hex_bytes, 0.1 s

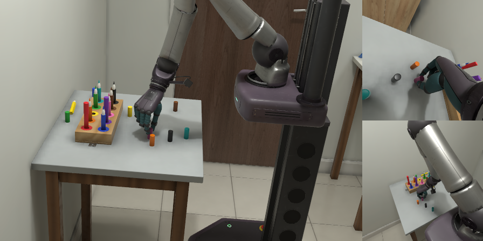R -48 755 1471, 0 100 0, -52 0 -85, 4, tips 15 33 124, 16 59 125, 6 44 72, -10 40 64, -21 39 57. Base. Camera 790, 3 44 90, 100 -8 0

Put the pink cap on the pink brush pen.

7F48057C5800800800FFF80080080080080080080D8037E68018007E580180D7F2800800800
